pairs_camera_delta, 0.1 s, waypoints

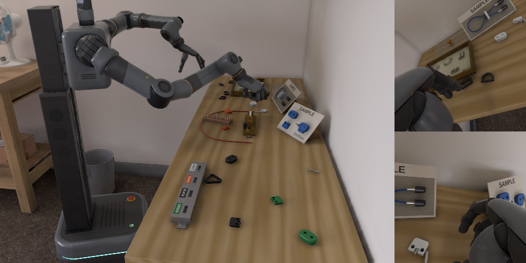R 265 -143 1584, 18 72 67, 85 23 -47, 26, tips 17 17 107, 27 76 109, 6 44 75, -13 40 67. L -30 -323 1832, 2 91 40, -98 9 -16, 96, tips 17 13 122, 29 -106 123, 6 -107 125, -18 -107 121. Base. Camera 592, -2 -91 -40

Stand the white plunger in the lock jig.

R: position x=+17 y=+7 z=+23 rotation rx=-0.4 ry=-1.0 rz=-0.7 grip=+1 thumb thumb_x=+0 thumb_y=+0 thumb_z=+0 index index_x=+0 index_y=+0 index_z=+0 middle middle_x=+0 middle_y=+0 middle_z=+0 ring ring_x=+0 ring_y=+0 ring_z=+0 | L: position x=+0 y=+0 z=+0 rotation rx=-0.1 ry=+0.0 rz=+0.0
